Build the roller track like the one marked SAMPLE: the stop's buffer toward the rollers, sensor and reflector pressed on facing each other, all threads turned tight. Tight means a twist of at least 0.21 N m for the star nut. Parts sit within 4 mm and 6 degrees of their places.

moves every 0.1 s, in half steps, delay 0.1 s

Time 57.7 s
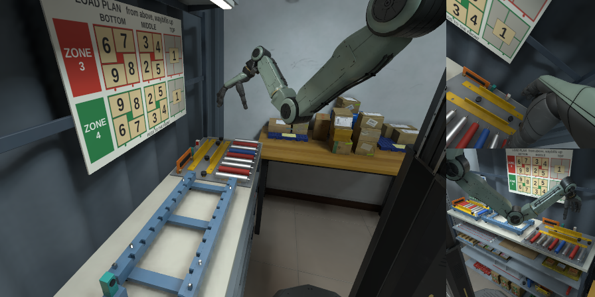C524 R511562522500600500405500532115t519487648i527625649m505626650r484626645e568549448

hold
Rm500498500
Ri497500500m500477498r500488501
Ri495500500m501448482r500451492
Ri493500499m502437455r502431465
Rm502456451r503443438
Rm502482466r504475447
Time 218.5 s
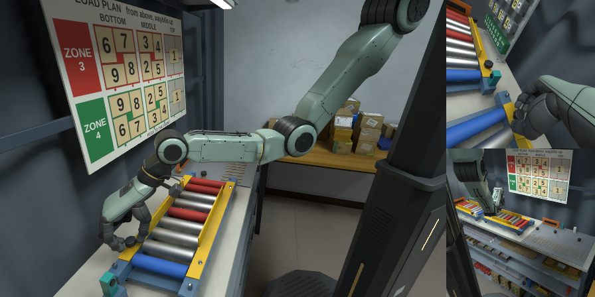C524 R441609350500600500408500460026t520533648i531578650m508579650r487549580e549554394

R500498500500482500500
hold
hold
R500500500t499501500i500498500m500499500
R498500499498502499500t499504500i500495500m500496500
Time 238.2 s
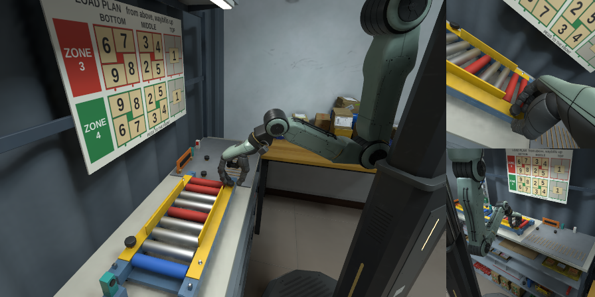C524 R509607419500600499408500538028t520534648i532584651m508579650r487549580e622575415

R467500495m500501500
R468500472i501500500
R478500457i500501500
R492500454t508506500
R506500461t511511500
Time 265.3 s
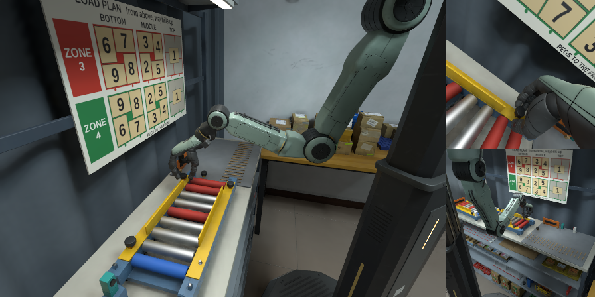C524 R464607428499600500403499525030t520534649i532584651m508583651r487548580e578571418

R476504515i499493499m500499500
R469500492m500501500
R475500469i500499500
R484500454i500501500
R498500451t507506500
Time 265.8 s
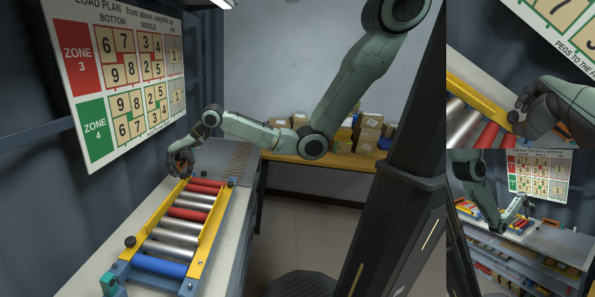C524 R459608431501600500403501526030t513529649i531577650m508578650r487548580e573569418

R511500462t510510499
R523500486t505508499
R532500509t500501500
R529500533
R522502547t498498500
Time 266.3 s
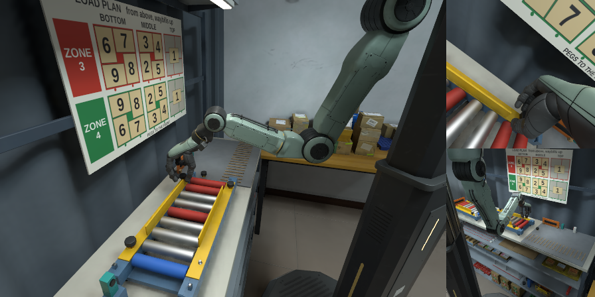C524 R462608423500600500403500525025t521535648i531578650m508581650r487548580e577571416

R504504545m499491498
R489504538m500493498
R476504515i498493499m500499500
R468500491m500501500
R473498468i500499500
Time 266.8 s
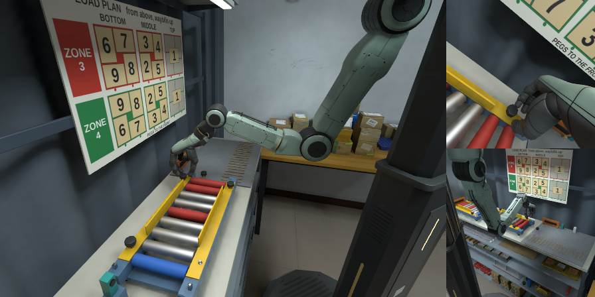C524 R462608433500600500403500525025t519534648i531578650m508577649r487548580e575570419

R484498454i501501500
R500500452t507506500
R511500462t510511499i500501500
R523500486t505508499
R533500512t501501500
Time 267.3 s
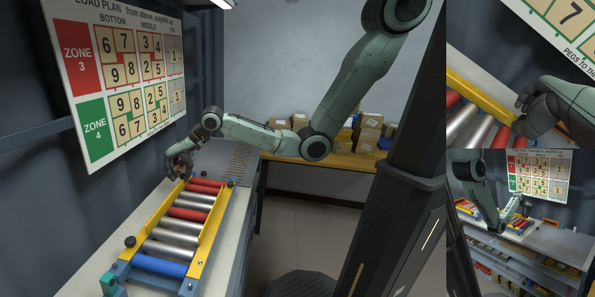C524 R460608423500600500403500525026t520533649i531578650m508578650r487548580e574570416

R529500533t498499500
R520502546t498498500
R504504545m499491498
R489504538m500494498
R476504515i499493499m500499500
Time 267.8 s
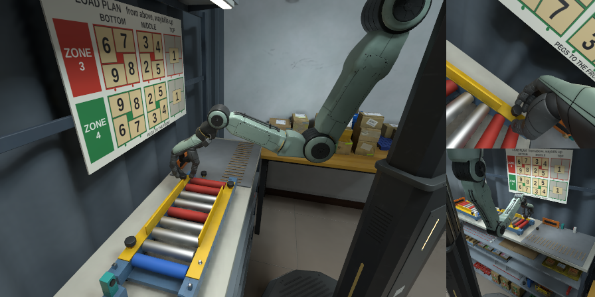C524 R464607429499600500403500525029t520534648i532584651m508580650r487548580e578571418

R470500495
R479498489i500499500m500501501
R492498495t501502500i500501500m500501500
hold
Rt504506500
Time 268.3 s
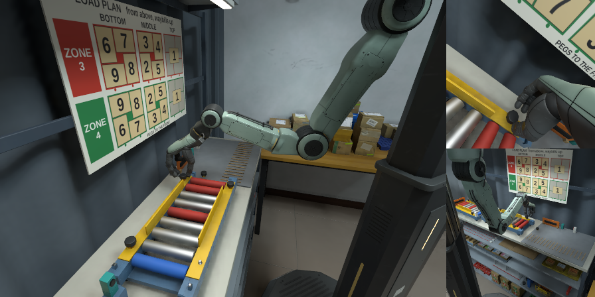C524 R460608432501600500403501525029t516529649i531578650m508578650r487548580e573569419

R496500495t505506500
R492500476t505507499
R490500457t506508499
R498500451t510509499
R510500459t512513499
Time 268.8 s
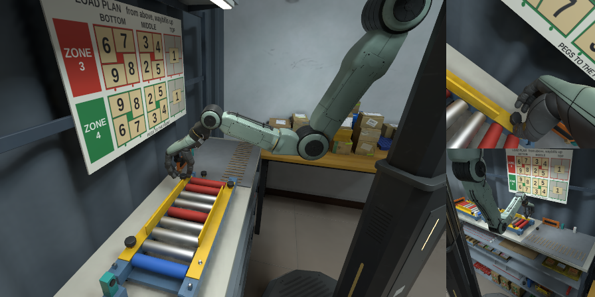C524 R459608430501600500403501525032t512528649i531578650m508579650r487548580e573569418

R521502485t506510498
R531502511t498499500
R529498533t496496500
R522502547t496495501
R504504545m499491498
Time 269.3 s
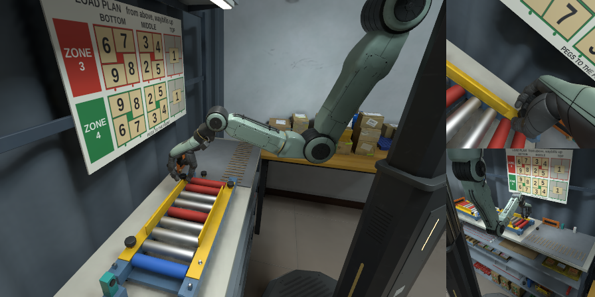C524 R463608424500600500403500525025t523538648i531578650m509586651r487548580e578571417

R488504537m500494498
R476504515i498493499m500499500
R469500492
R475498469i500499500
R484498454i501501500m500501500
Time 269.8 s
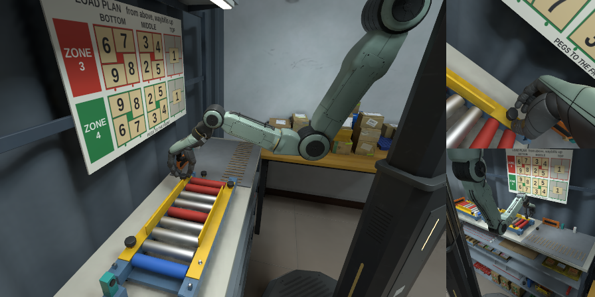C524 R460608432501600500403501525027t518531649i530577650m508578650r487548580e574570419

R498498451t507506499
R511500462t509510499i500501500
R523502486t505508499
R532502509t500501500
R529498533
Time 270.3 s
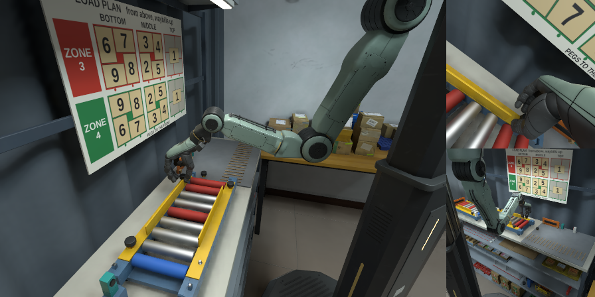C524 R460608423500600500403500525025t521534648i531578650m508579650r487548580e576570416

R520502546t498498500m500495499
R504504545m499491498
R489504538m500493498
R476502515i499493499m500499500
R468500491m500501500
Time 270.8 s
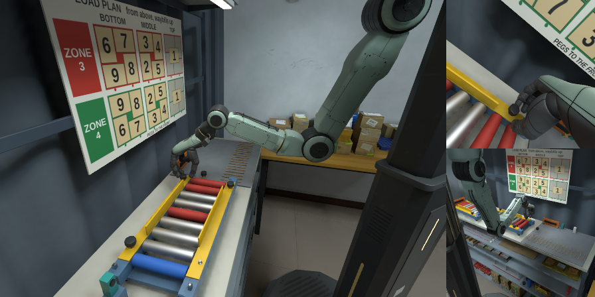C524 R463608432500600500403500525026t520534648i531580650m508577650r487548580e577571419

R473500468i500499500
R484500454t502502500i500501500
R498500451t508506500
R512500460t511510500
R524500485t506509499
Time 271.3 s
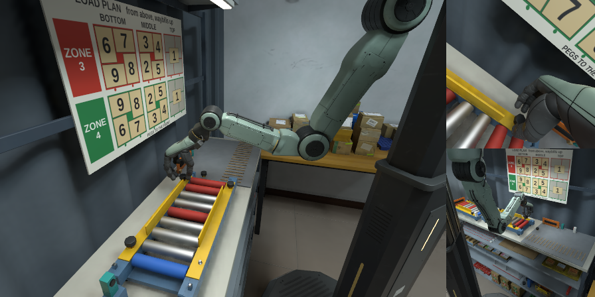C524 R459608425501600500403501525031t517528649i531578650m508578650r487548580e573569417

R533500512t500502500
R528500535t498499500
R522502547
R506504547m499491498
R488504540t499499500m499492498
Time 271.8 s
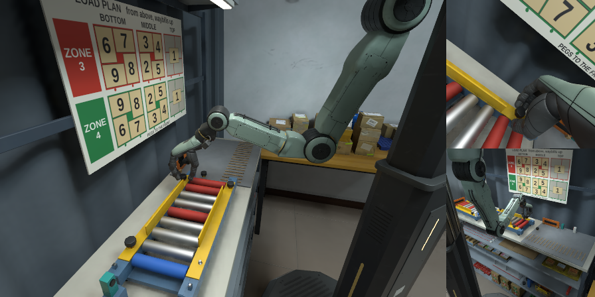C524 R464608428499600499403499525030t520534649i533582651m508584651r487548580e578571417

R475502520i498493499m500498500
R469500492m500501500
R473500468i500499500
R484500454i500501500
R499500450t508505500
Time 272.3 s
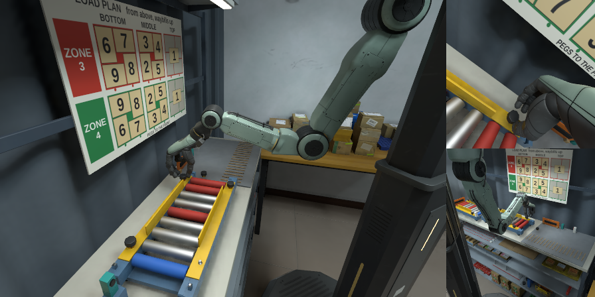C524 R459609431501600500403501526029t512530649i531577650m508578650r487548580e573569419

R512500455t515507500
R522498481t512509499
R531500508t502502500
R528500535t498499500
R522502550
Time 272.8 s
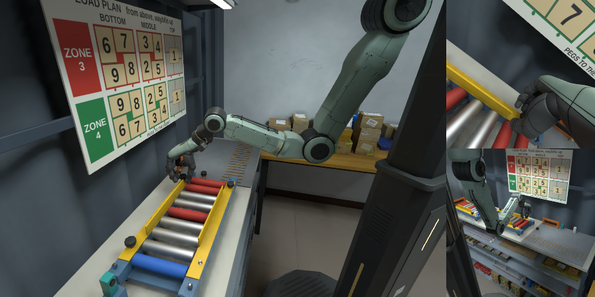C524 R463608423500600500403500525026t523535648i531579650m509583651r487548580e577571416

R506504549t498499500m499491498
R490504541m500492498
R476502518i498493499m500499500
R468500491
R471500467i500499500
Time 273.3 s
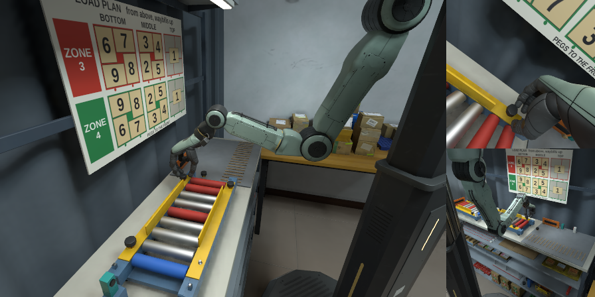C524 R463609433500600500403500525026t520533649i531580650m508577649r487548580e575570419

R484500454500498500500i501501500m500501500
R503500454499486502500t508505500
R518498462499472502500t514508500
R516498482499466502500t510509499
R511502502500466500500t502503500
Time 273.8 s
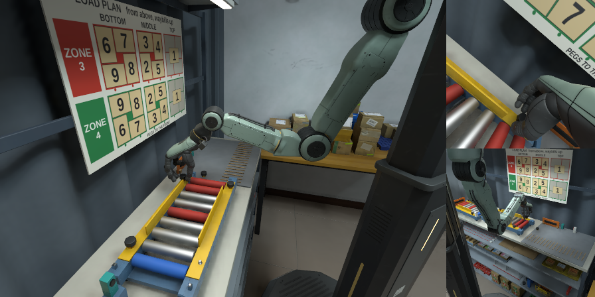C524 R461608424500600500401500515027t519532649i531579650m508579650r487548580e575570418

R506500516500466500500t498499500
R502498518498466499500
R500500514498466499500
R500502512500466500500
R499500509499466502500
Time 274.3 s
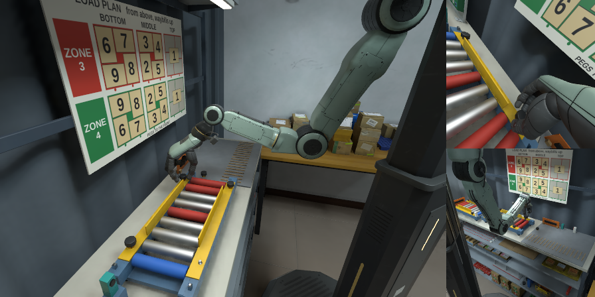C524 R462609427501600500402501482026t520534648i531579650m508579650r487548580e573569421

R499498509500468500500
R499498504500468500500
R499500502498468499500
R500500500498480499500
hold
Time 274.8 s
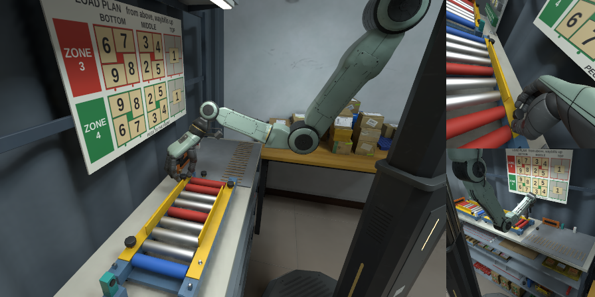C524 R462609428500600500411500454026t520534648i531579650m508579650r487548580e568567426

hold
hold
hold
R498502499i500498500m500499500
R498502499500502500500t500504500i500495500m500495500
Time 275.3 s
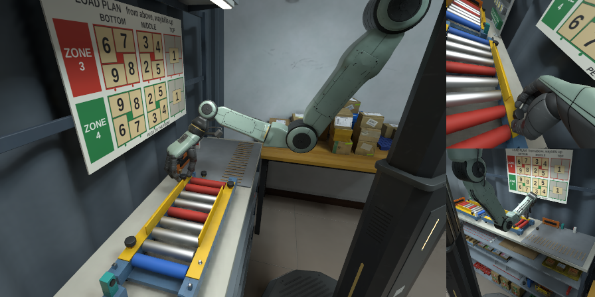C524 R462608428500600500414500449026t520534648i531579650m508579650r487548580e567566426

R498500499500516500500i500495500
R500500500500530500500t500499500i500495500m500495500
R501500498500534500500i499500500m500495500
R501500498502536501500t501506499i499497499m500498499
R500500500502536501500t502520495i498491497m500493496r500500497
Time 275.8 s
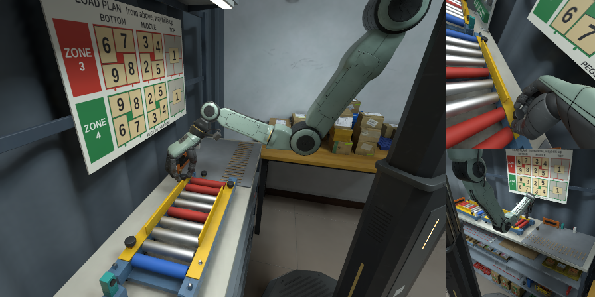C524 R462609428501600499407500463022t519533649i531574650m508574650r487548580e570568424

R500500500500536500500t503530490i498486495m499487493r500500496
R501500498500536500500t504533488i498484494m499485493
R498500499502536501500t506532488m499484493r500500496
R498498499502536501500
R500498500500536500500t510532488i497487495r500500497
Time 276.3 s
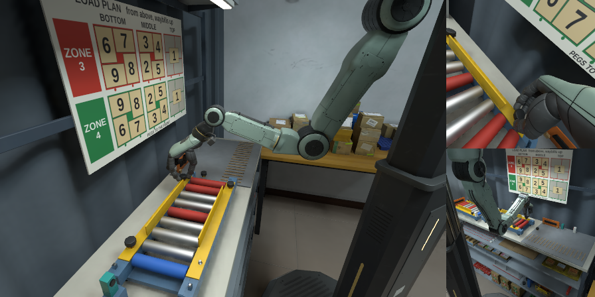C524 R462609428500600500400500500017t515536648i532571649m508574649r487548575e575570420

R500500500500536500500r500501497
R498500499500536500500
R498498499500536500500t512532488r500501497
R498498499501538498500
R497500501501538498500t515532488m499483492r500501497
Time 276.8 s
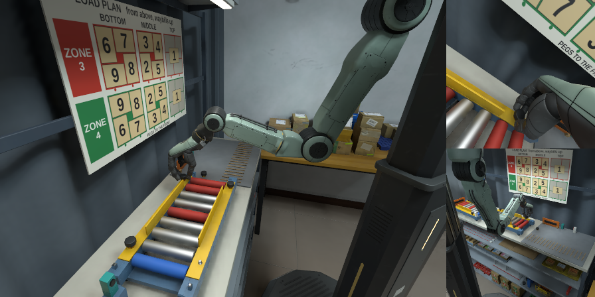C524 R462609428500600499406500533016t513537648i532570649m508574650r487550571e576570417

R497498501500536500500
R499498502500536500500t517532488r500502499
R499500502500538500500
R499498502500538500500t519532488m498482492
R499498502501538498500
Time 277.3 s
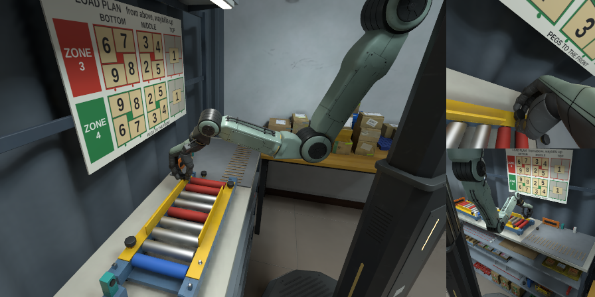C524 R461609428500600500422500563016t511537647i532569649m509574650r487552568e572569414

R499498502501538498500t521533487
R500498500500536500500
R500498500500524500500t523533487m498481491
hold
hold
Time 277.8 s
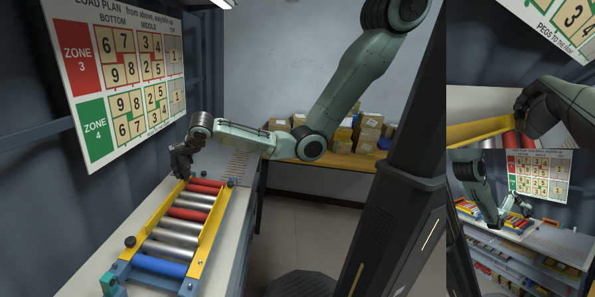C524 R461609428500600500444500583015t511538647i532569649m509575650r487552568e567567411

R499500502498504499500t517525492i497491497m498485494
Rt507509498i499497499m499495498
Rt501500500i500501500m501500500
Rt501500500m500501500
R502500501t501500500i500501500m500501500
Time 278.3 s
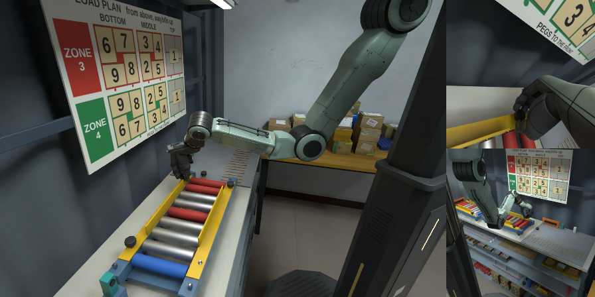C524 R461609428500600500444500583017t510536647i532569649m509576650r487552568e566567411

R502498501t501500500i500501500
R500486500t502498500i500503500m500503500
R502472504500498500500t504495500i500509500m500506500r500499503
R515464521500486500500t508491500i499513500m499508499r500499506
R528468545500472500500t507491501i499514501m499509500r500499506
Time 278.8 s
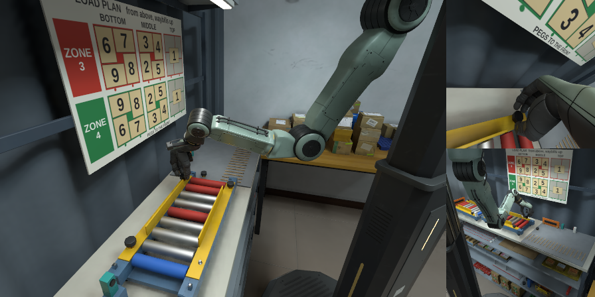C524 R461606428500600500445500583025t512532648i532574649m509580650r487552569e566566412

R538482566499460502500t504492501i499511501m499509500r500499506
R542498578500452500500t502495501m500505500r500498505
R541520579502450501500r500498504
R537538574502452501500t501499500r500499503
R534548565503456499500i500501500
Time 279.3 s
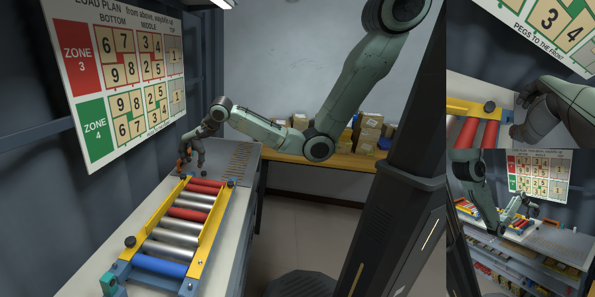C524 R471603445500600500418500557050t519521649i531590650m508591650r487549578e580572419

R529550555500460500500
R523544539500470500500
R517530525500480500500
R510516511500490500500
hold
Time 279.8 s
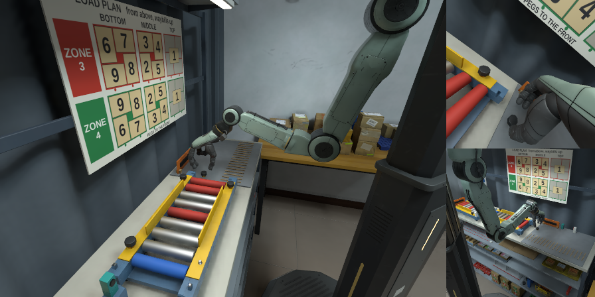C524 R479614458500600500404500527050t519521649i531591650m508591650r487549580e587573423

hold
hold
hold
R500510500t500502500i500498500m500498500
R498522499t500506500i500495500m500495500
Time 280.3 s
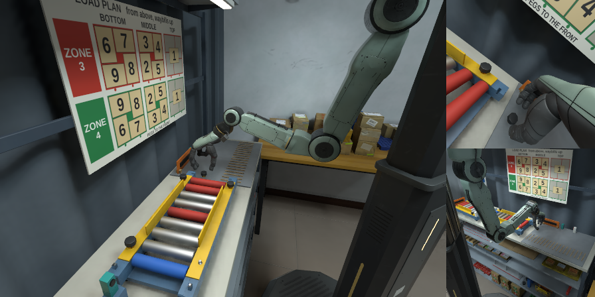C524 R479615459500600500403500526050t519521649i531591650m508591650r487549580e588573423

R499528497t500509500i500492500m500491500
R500530500t500510500i500490500m500490500
R502524501t500511500i500489500m500489500
R502516501t500510500i500489500m500489500
R500508500t500505500i500495500m500495500
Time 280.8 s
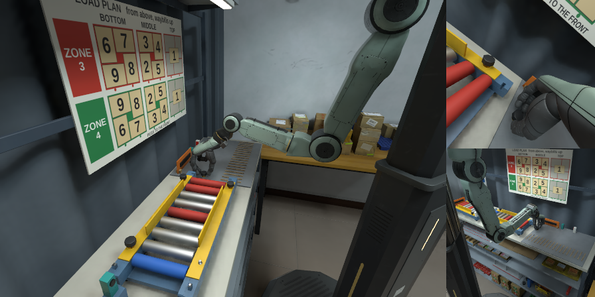C524 R479622459500600500403500526026t519533649i531579650m508578650r487549580e588573423

Rt500500499m500499499
Rt500506498i499498499m499497498r500500499
Rt501511497i499495498m499495498r500500496
Rt501513497i499494498m500494498
Rm500494498r500500496
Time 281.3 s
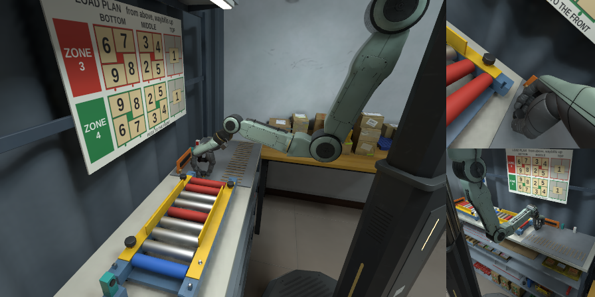C524 R479623459500600500403500526020t519536649i531574650m508575650r487549578e588573423

Rt501513497r500500497
Rr500500497
Rr500501497
hold
Rr500501497
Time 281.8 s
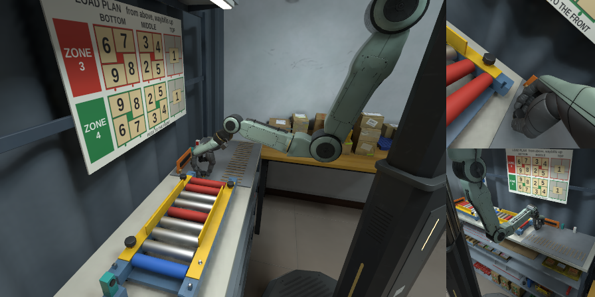C524 R479623459500600500403500526019t519536649i531574650m508574650r487549572e588573423

hold
R501498498r500501497
R502476497
R504452491
R512432467499498497500r500501499
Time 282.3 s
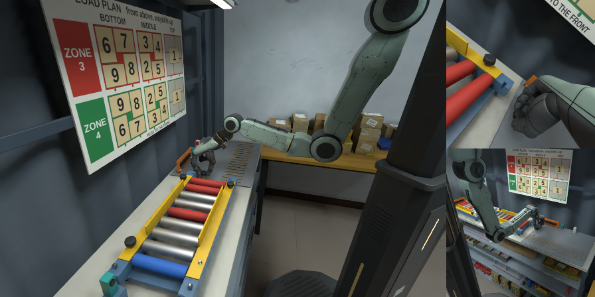C524 R479621458500600500403500526019t520536649i531574650m508575650r487551568e589574423

R522424440
R525430418
R523442403501498498500
R519456391501496498500
R512464386
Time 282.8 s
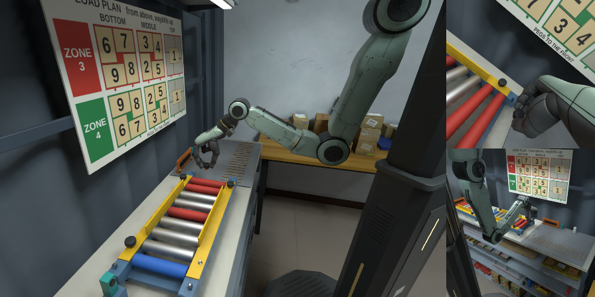C524 R484603441501600501403501525019t520536649i531574650m508575650r487552567e592574419

R509470384499496497500
R504474383501494498500
R500478383500494500500
R498484382
R496486381500496500500
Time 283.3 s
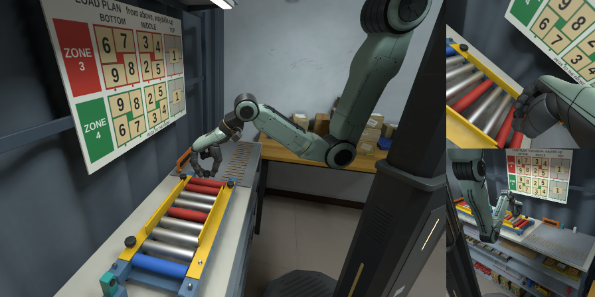C524 R486595409501600502402501521019t520536649i531574650m508575650r487552567e593575413

R495488380500494500500
R495490382499494502500
R495492382497494501500
R497496384497494501500
R500498383497494501500
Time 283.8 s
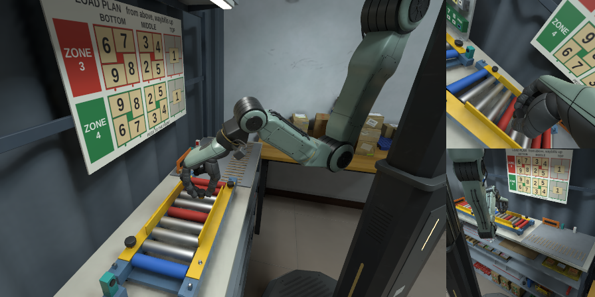C524 R484592380500600503401500517019t520536649i531574650m508575650r487552567e585573405

R504506383
R509514387497496501500
R513528399496496499500
R515542419496496499500
R512546453
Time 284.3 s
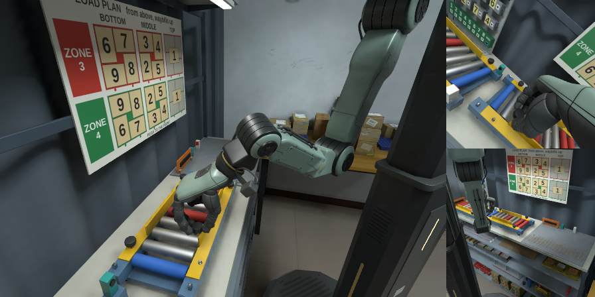C524 R484594348500600502401500513019t520536649i531574650m508575650r487552567e580569393

R506542483
R501524498
hold
R500500500498500499500
hold
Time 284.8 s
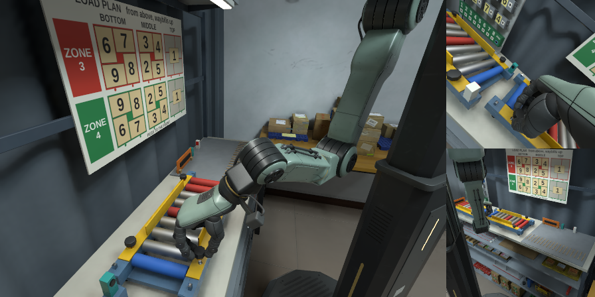C524 R486603338500600500401500512019t520536649i531574650m508575650r487552567e581569392

hold
hold
hold
R500504500
R500508500502500501500
R500510500
